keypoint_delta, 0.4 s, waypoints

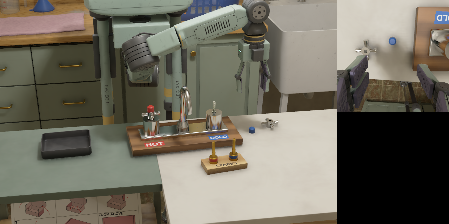R 250 683 1586, 1 100 -1, -98 1 -19, 70. Camera 838, -1 44 90, 100 2 0

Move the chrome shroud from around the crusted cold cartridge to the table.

R395506464499500500499499500
